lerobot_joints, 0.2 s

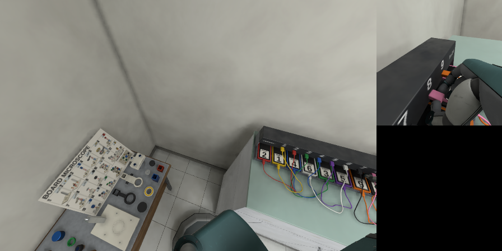R joints 6 68 63 -3 55, 861 -53 68, 47 44 -76, 68 -73 0, 7, tips 17 30 107, 18 61 108, 6 43 74. Torso joints 863. Base. Head 60 55. Camera -24 236 784, 29 50 -82, 87 -50 0
{"j1.pos": 6.4, "j2.pos": 67.9, "j3.pos": 62.6, "j4.pos": -2.8, "j5.pos": 54.6, "grip.pos": 7, "thumb_x.pos": 17.0, "thumb_y.pos": 30.1, "thumb_z.pos": 106.6, "index_x.pos": 18.1, "index_y.pos": 60.9, "index_z.pos": 107.5, "middle_x.pos": 6.1, "middle_y.pos": 43.3, "middle_z.pos": 74.4, "t1.pos": 863.2, "forward.pos": 0.0, "left.pos": 0.0, "turn_left.pos": 0.0, "pan.pos": 59.9, "tilt.pos": 55.0}

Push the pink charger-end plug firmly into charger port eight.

{"j1.pos": 6.4, "j2.pos": 67.9, "j3.pos": 62.7, "j4.pos": -2.9, "j5.pos": 54.6, "grip.pos": 7, "thumb_x.pos": 17.1, "thumb_y.pos": 28.1, "thumb_z.pos": 106.5, "index_x.pos": 18.1, "index_y.pos": 55.9, "index_z.pos": 108.5, "middle_x.pos": 6.8, "middle_y.pos": 43.4, "middle_z.pos": 74.1, "t1.pos": 863.2, "forward.pos": 0.0, "left.pos": 0.0, "turn_left.pos": 0.0, "pan.pos": 59.9, "tilt.pos": 55.0}
